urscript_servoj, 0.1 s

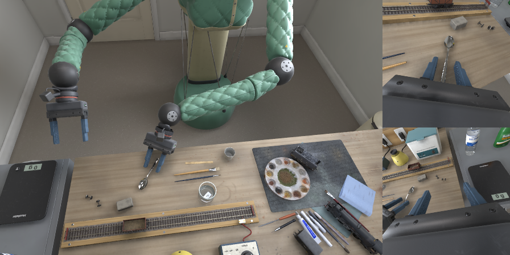R joints 13 61 1 104 -128 56 14, 815 -648 160, 82 0 -57, 0 -100 0, 80. L joints 66 -5 -84 71 -159 55 59, 877 -401 16, 69 -40 -60, -50 -86 0, 40. Torso joints 591. Camera 1220 -323 799, -54 10 -84, 12 99 3
servoj([0.2261, 1.0657, 0.0091, 1.8182, -2.2365, 0.9722, 0.2512]) # right
rq_move(69) # right
servoj([1.1526, -0.0858, -1.4589, 1.2402, -2.7723, 0.9600, 1.0256]) # left
rq_move(162) # left
set_torso([0.591])

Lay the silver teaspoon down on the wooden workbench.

servoj([1.1595, -0.0799, -1.4536, 1.2583, -2.7656, 0.9745, 1.0235]) # left
